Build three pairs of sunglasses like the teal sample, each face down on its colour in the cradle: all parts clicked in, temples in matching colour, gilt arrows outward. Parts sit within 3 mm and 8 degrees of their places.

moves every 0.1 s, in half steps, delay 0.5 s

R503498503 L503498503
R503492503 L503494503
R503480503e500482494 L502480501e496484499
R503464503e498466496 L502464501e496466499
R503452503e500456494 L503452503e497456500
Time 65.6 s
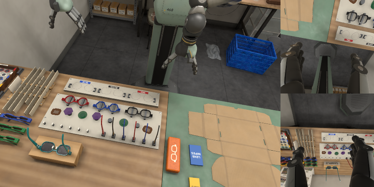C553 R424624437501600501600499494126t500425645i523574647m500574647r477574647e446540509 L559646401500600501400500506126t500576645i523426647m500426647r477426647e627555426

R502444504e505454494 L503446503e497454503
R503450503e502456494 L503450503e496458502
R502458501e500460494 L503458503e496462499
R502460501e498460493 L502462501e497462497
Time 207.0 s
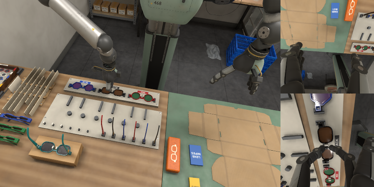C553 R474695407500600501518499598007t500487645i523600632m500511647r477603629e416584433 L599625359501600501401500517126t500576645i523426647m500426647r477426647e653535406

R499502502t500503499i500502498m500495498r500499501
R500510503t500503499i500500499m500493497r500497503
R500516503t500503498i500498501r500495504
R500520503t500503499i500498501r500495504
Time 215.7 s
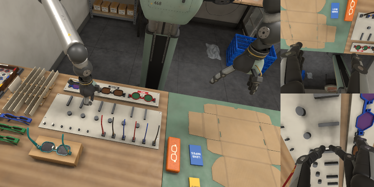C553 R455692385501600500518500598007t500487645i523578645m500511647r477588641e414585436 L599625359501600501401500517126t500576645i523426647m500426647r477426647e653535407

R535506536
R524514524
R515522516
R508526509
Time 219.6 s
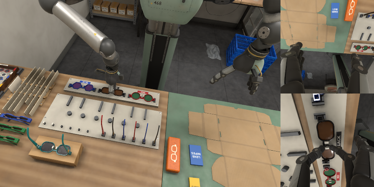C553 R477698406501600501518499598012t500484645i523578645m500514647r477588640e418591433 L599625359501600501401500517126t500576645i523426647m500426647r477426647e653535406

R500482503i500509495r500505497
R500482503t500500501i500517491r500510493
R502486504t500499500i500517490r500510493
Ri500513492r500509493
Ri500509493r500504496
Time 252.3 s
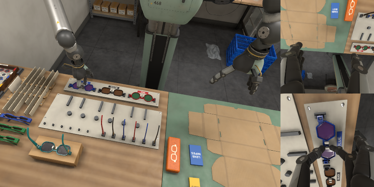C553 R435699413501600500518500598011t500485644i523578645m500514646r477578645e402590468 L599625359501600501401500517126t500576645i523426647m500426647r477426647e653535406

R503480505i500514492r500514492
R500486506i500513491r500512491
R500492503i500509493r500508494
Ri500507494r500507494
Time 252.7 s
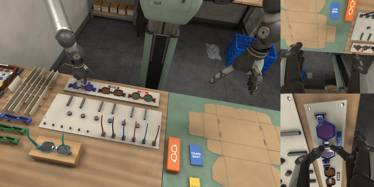C553 R435697413501600500518500598016t500483645i523584642m500516646r477584642e402589469 L599625359501600501401500517126t500576645i523426647m500426647r477426647e653535406

hold
Rt500503500i500502498m500497500r500503498
Rt500504500m500496500
Rt500504500
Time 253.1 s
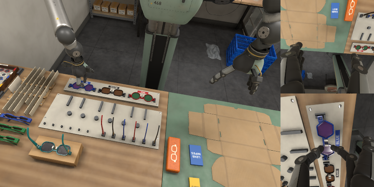C553 R435695413501600500518500598017t500482645i523599633m500517646r477598633e402588470 L599625359501600501401500517126t500576645i523426647m500426647r477426647e653535406

Rt500504500m500496500
Rt500504500m500496500
Rt500504500m500496500
Rt500504500m500496500
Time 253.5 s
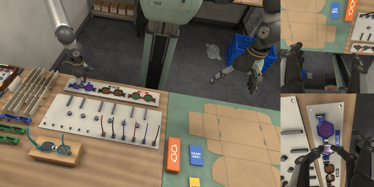C553 R435695413501600500518500598013t500484645i523600632m500515646r477603629e402588470 L599625359501600501401500517126t500576645i523426647m500426647r477426647e653535406

Rt500504500m500496500
Rt500504500m500496500
Rt500504500m500496500
R502502501t500503499i500502498m500495498r500501499
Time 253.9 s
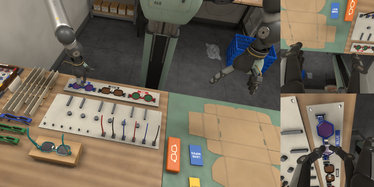C553 R435695413501600500518500598005t500488645i523600632m500510646r477601631e402588470 L599625359501600501401500517126t500576645i523426647m500426647r477426647e653535406

R502510501t500507497i500499500m500489495r500499501
R500516503t500503499i500496503m500494498r500496504
R500518503t500503499m500495498
R500518503t500506498m500490496
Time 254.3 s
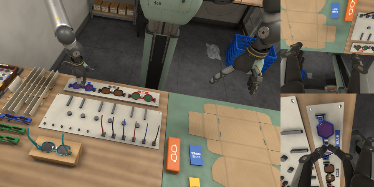C553 R435695413501600500518500598000t500492645i523600631m500507647r477601631e402588470 L599625359501600501401500517126t500576645i523426647m500426647r477426647e653535406

Rt500510496i500501500m500484493r500496503
Ri500499500r500494505
Ri500498501r500493505
R502518504i500495503r500493504
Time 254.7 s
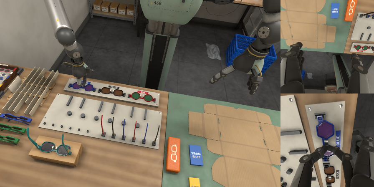C553 R435696413500600500518500598000t500493644i523593637m500506646r477597634e402589469 L600625359500600501401500517126t500576645i523426647m500426647r477426647e653535406

R502514504t500507497i500498502m500486494r500497502
R500510503t500499499i500504497m500496497r500505496
R500504503504502498500t500491500i500510492m500507500r500512491
R500498503t500488501i500507494m500511501r500511492
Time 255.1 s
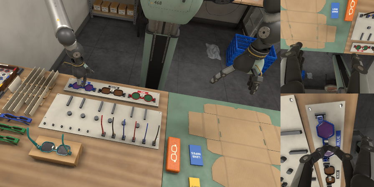C553 R435696413500600500518500598000t500494644i523591638m500507646r477592638e402589469 L600625359500600501401500517126t500576645i523426647m500426647r477426647e653535406

R502484501t500486502i500507494r500510492
R502466501
R505458497500502500500t500498501m500500501r500502498
R513456488500508500500m500499500
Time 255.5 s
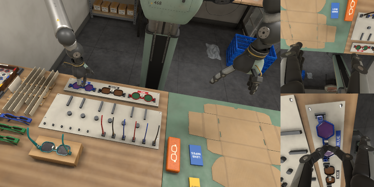C553 R435696413501600502518498598000t500491643i523593637m500509645r477595635e402589469 L599625359501600501401500517126t500576645i523426647m500426647r477426647e653535406

R525462471503518500500t500503500i500505496m500498500r500502498
R538472454504528498500e514496435
R546478444504532498500
R547478446503534500500i500504497e522492426
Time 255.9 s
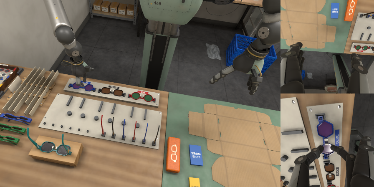C553 R435691413501600501519498598019t500480645i523594636m500517647r477601630e402588470 L599625359501600501401500517126t500576645i523426647m500426647r477426647e653535406

R549478444503534500500i500504497e526484425
R547476446504534498500i500504497e530470423
R546478447504534498500i500504496e533468425
R545478446504534498500e536468431
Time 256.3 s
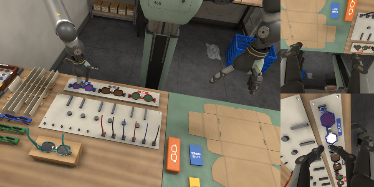C553 R444684402503600504540495592014t500483645i523597634m500515647r477601631e404587459 L599625358501600501401501517126t500576645i523426647m500426647r477426647e653535406

R546478444503534497500e541464432 Le494500495
R546478444501534498500e544466438
R546478447503534500500e542482443
R546478447504534498500e545490446
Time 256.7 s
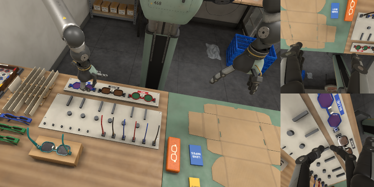C553 R452680391504600506560493580014t500483645i523600632m500515647r477601631e410581443 L599625359501600501401500517126t500576645i523426647m500426647r477426647e653535407

R547476446504534498500e546482447
R546476444503534497500e548482451
R546478444501534498500e548494454
R545478446503534500500e549498456
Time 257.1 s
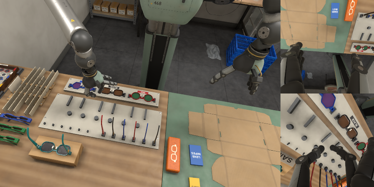C553 R464675377507599508580490559014t500483645i523602629m500515647r477601631e419575430 L599625359501600501401500517126t500576645i523426647m500426647r477426647e653535407

R546478447504534498500e555494455
R546478447504534498500e558486458
R545478446503534500500e558490461
R545478446501532498500e559500463
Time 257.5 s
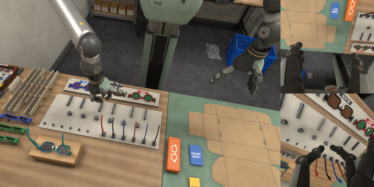C553 R472671366510599508591488539014t500483645i523602629m500515647r477601631e429572419 L599625359501600501401500517126t500576645i523426647m500426647r477426647e653535407

R545478449503532497500e563500465
R543478448504534498500e570492466
R537482455503532500500e562496472
R529492467501526498500e547506480
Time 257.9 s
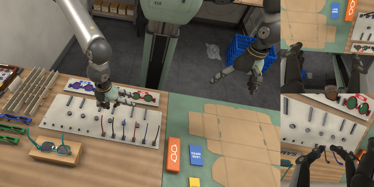C553 R483666354513599508598486513014t500483645i523602629m500515647r477601631e441569410 L599625359501600501401500517126t500576645i523426647m500426647r477426647e653535407

R517508480501516498500
R509522489
R505524494
hold
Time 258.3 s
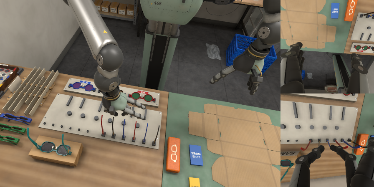C553 R492662342516598508598485488014t500483645i523602629m500515647r477601631e454568404 L600625358501600501401500517126t500576645i523426647m500426647r477426647e653535407

hold
hold
hold
hold
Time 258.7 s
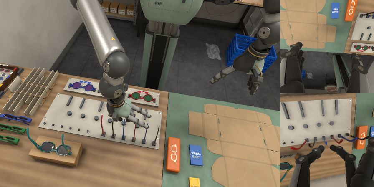C553 R495666338517598508597485481014t500483645i523602629m500515647r477601631e460571401 L600625359501600501401500517126t500576645i523426647m500426647r477426647e653535407

hold
hold
hold
hold
R498500506
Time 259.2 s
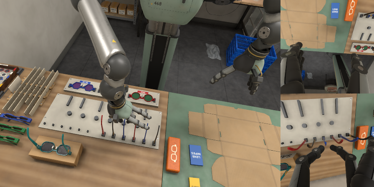C553 R495666338517598507597485481014t500483645i523602629m500515647r477601631e460572401 L600625358500600501401500517126t500576645i523426647m500426647r477426647e653535407

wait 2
R499498504
hold
R499500504
R499508504
R499516507497502500500
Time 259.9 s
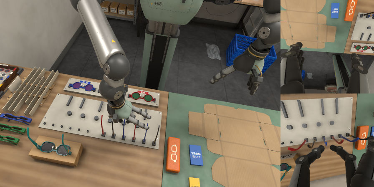C553 R495666338517598507597485481014t500483645i523602629m500515647r477601631e459572401 L600625359500600501401500517126t500576645i523426647m500426647r477426647e653535407

R499518507
R499518504t500502500m500498500r500502498
R500512503t500505500m500495500
R500504503t500505500m500495500
Rt500505500m500495500
Rt500505500m500494500
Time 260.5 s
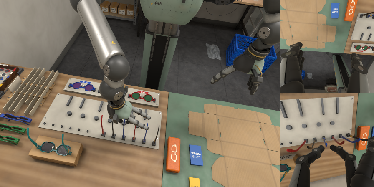C553 R495669339517598506597485481014t500483645i523602629m500515647r477601631e458573402 L600625358500600501401500517126t500576645i523426647m500426647r477426647e653535407

Rt500505500m500495500
Rt500503500m500498500
Rt500510495i500498502m500484492r500501499
R499496504t500519489i500495504m500469480r500498501
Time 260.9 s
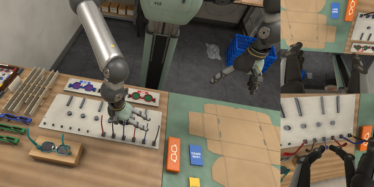C553 R495671339517598506597485480006t500487645i523602629m500511647r477600631e458574401 L600625358500600501401500517126t500576645i523426647m500426647r477426647e653535407

R499482504t500527483i500494505m500460470r500495504
R501466511i500494505r500494505
R506462542i500494505r500495504
R509470575i500493505r500497502
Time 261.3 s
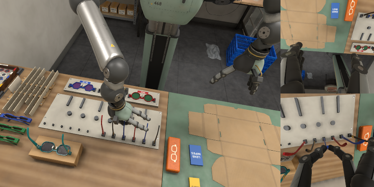C553 R495671339517598506597485480000t500491645i523602630m500507647r477600632e458574401 L600625359500600501401500517126t500576645i523426647m500426647r477426647e653535407

R513482594i500493504m500460471r500497502
R513492604i500493504e437494535
R501496602i500493504r500498502
R484496595i500493504r500497502
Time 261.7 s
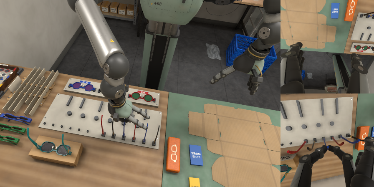C553 R496666343516598506597485480000t500492644i523596635m500507646r477592638e453571404 L600625358500600501401500517126t500576645i523426647m500426647r477426647e653535407

R449498570i500493504r500499501
R417500547i500493503
R400500529
R395500523e450496554
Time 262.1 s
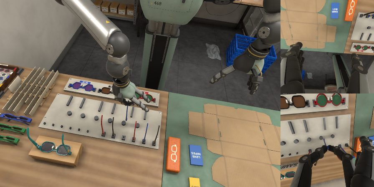C553 R498663364516599505597485480000t500492644i523587640m500507646r477590640e438569412 L599625359500600501401500517126t500576645i523426647m500426647r477426647e653535407

R398498520e457492552
R398498520e460498552
R398498520e465502549
R399500521e470500546
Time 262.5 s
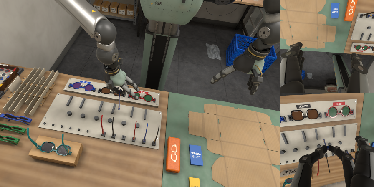C553 R482663375517598506597485480000t500492644i523579644m500507646r477588641e424570425 L599625359500600501401500517126t500576645i523426647m500426647r477426647e653535407

R397500521e475500544
R399498521e481498540
R398498520
R401496519
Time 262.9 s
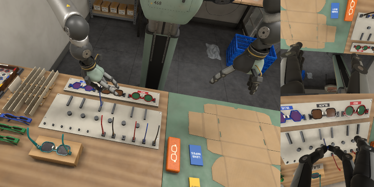C553 R460663379517598506597484480000t500492644i523578644m500507646r477588640e414569437 L599625359501600501401500517126t500576645i523426647m500426647r477426647e653535406

R401498519
R404500525
R419498546
R442498569
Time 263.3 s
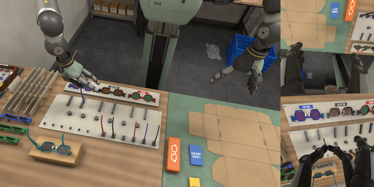C553 R434663383517598506597484480000t500492644i523578644m500507646r477588640e408570448 L599625359501600501401500517126t500576645i523426647m500426647r477426647e653536407

R476498588e478508577
R505498597e482510585
R518498595
R518500582
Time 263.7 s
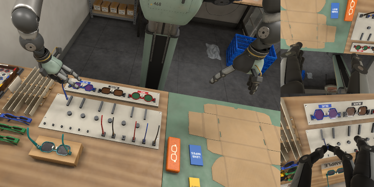C553 R416663389517598506597484480000t500492644i523578644m500507646r477588640e405571456 L599625358501600501401500517126t500576645i523426647m500426647r477426647e653536407

R512508553
R508514528
R505512512
hold
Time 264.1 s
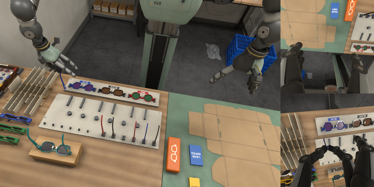C553 R414663411517598505597485480000t500492644i523578644m500507646r477588640e401574476 L599625359501600501401500517126t500576645i523426647m500426647r477426647e653535406

R502498501
hold
hold
hold
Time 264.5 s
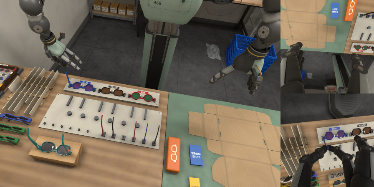C553 R415665417517598506597485480000t500492644i523578644m500507646r477588640e400577484 L599625359501600501401500517126t500576645i523426647m500426647r477426647e653535406

R503498500
R506498500
hold
hold
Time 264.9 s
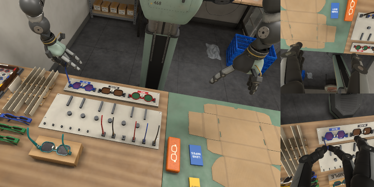C553 R415665417517598506597485480000t500492644i523578644m500507646r477588640e400577484 L599625359501600501401500517126t500576645i523426647m500426647r477426647e653535406

Rt500524485i500500501m500460469
hold
hold
hold
hold
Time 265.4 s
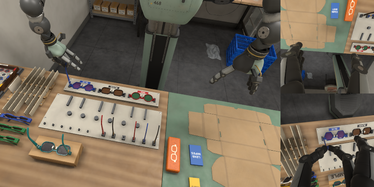C553 R416665417517598506597485480000t500492644i523578645m500507646r477588640e400577483 L599625359501600501401500517126t500576645i523426647m500426647r477426647e653535406

hold
R500500500
R500504500500498500500
R500508500498498499500
R497508500
R499508502
R502510501
R503508503
hold
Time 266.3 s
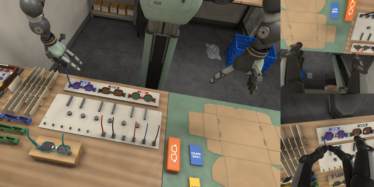C553 R416666416517598506597485481000t500492644i523578645m500507646r477588640e400577483 L599625359501600501401500517126t500576645i523426647m500426647r477426647e653535406

hold
hold
R502504501
R502510501501500498500
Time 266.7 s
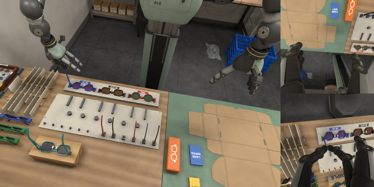C553 R415669416517598505597484481000t500492644i523578645m500507646r477588640e400578483 L599625359501600501401501517126t500576645i523426647m500426647r477426647e653535406

R502514501
R502518501
hold
R500516503t500525485m500461472
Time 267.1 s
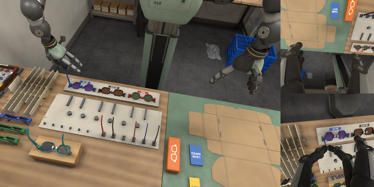C553 R415669416517598505597484481000t500493644i523578645m500507646r477588640e400578483 L599625359501600501401500517126t500576645i523426647m500426647r477426647e653535406

hold
hold
R500506503t500518490m500468480
R500498503t500506497m500488495
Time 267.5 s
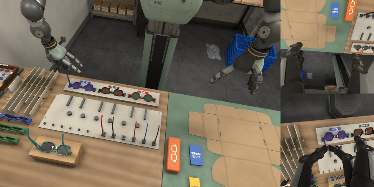C553 R415670416518598506597483481000t500493643i523578645m500507646r477588640e400577482 L599625359500600501401500517126t500576645i523426647m500426647r477426647e653535406

R502498501t500499500m500499500
Rm500500499
Rm500500499
Rt500499500m500500499
Rt500497500m500502500
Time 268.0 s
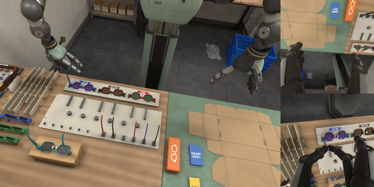C553 R415670416518598506597483481000t500493643i523578645m500508646r477588640e400578482 L599625359501600501401500517126t500576645i523426647m500426647r477426647e653535406

Rt500494500i500508496m500505500r500505497
Rt500492501i500514492m500506500r500507495
Ri500514492m500504500r500506496
Rt500497501i500513491r500509492
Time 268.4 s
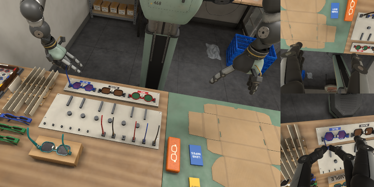C553 R415670416518598506597483481001t500491643i523578645m500510646r477588640e400578482 L599625359501600501401501517126t500576645i523426647m500426647r477426647e653535406

R500496500t500499501i500512491r500508493
R498490487i500510492r500507494
R500482473r500505496
R508464470
